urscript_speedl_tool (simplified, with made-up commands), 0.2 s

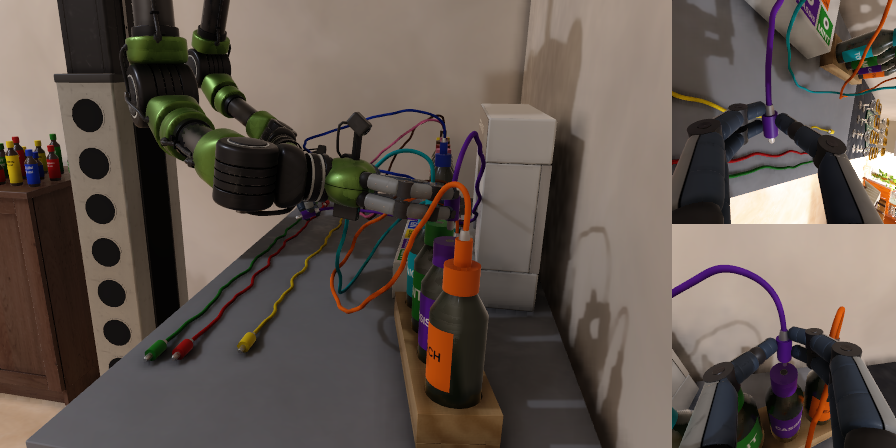R 126 149 585, 93 10 -37, -36 -8 -93, 11, tips 0 -15 145, 12 13 146, -12 14 147. L -55 275 1034, 38 70 -60, -3 -64 -77, 10, tips 0 -1 144, 12 -28 146, -12 -29 147. Base. Camera 396, 0 29 96, 100 0 0

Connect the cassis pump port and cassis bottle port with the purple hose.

right: speedl(in_tool([0.000, 0.000, 0.000, 0.00, 0.00, 0.00]), a=5)
right: rq_move(255)
right: set_thumb([0.000, 0.000, 0.000])
right: set_index([0.000, 0.000, 0.000])
right: set_middle([0.000, 0.000, 0.000])
left: speedl(in_tool([0.000, 0.000, 0.000, 0.00, 0.00, 0.00]), a=5)
left: rq_move(255)
left: set_thumb([0.000, 0.000, 0.000])
left: set_index([0.000, 0.000, 0.000])
left: set_middle([0.000, 0.000, 0.000])
set_base([0.000, 0.000, 0.00])
